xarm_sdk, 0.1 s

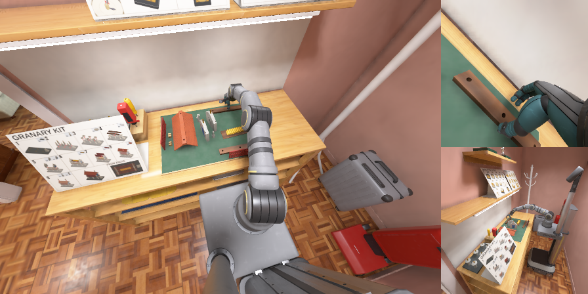R 705 -92 51, 0 0 -100, 100 -5 0, 45, tips 12 10 105, 18 68 105, 3 69 105. Base. Head -15 58. Camera 7 141 715, 51 -14 -85, -26 -97 0
arm.set_servo_cartesian([705.2, -92.0, 50.7, -180.0, 0.2, 87.0])
arm.set_gripper_position(478)
arm.move_thumb(12.3, 10.4, 104.8)
arm.move_index(18.0, 68.0, 105.3)
arm.move_middle(3.4, 68.6, 105.1)
base.move(0.0, 0.0, 0.0)
head.move(-15.0, 57.9)

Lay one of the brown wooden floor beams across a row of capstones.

arm.set_servo_cartesian([705.9, -94.0, 29.2, -180.0, 0.2, 87.0])
arm.move_thumb(12.1, 10.2, 104.8)
arm.move_index(18.0, 68.2, 105.3)
arm.move_middle(4.2, 68.1, 105.1)
base.move(0.0, -0.1, 0.0)
